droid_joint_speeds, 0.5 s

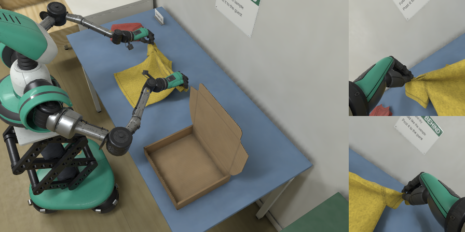R joints 73 48 -72 97 6 -49 74, 703 -184 113, 57 0 -82, 82 0 57, 0, tips 14 41 125, 23 53 126, 3 53 126, -12 47 122, -28 49 109. L joints 103 46 -110 93 9 -43 97, 719 193 113, 57 -1 -82, -82 0 -57, 0, tips 14 -45 124, 26 -47 124, 3 -53 127, -13 -47 122, -27 -49 109. Torso joints 200. Base. Camera 133 -1047 1194, 31 52 -80, 86 -50 1

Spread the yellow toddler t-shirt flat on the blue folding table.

[0.01, 0.03, 0.01, 0.02, 0.03, 0.00, -0.02, 1.00, 0.000, 0.000, 0.000, 0.000, 0.000, 0.000, 0.000, 0.000, 0.000, 0.000, 0.000, 0.000, 0.000, 0.000, 0.000, 0.02, 0.03, 0.00, 0.02, 0.02, 0.01, -0.02, 1.00, 0.000, 0.000, 0.000, 0.000, 0.000, 0.000, 0.000, 0.000, 0.000, 0.000, 0.000, 0.000, 0.000, 0.000, 0.000, 0.000, 0.000, 0.000, 0.000]
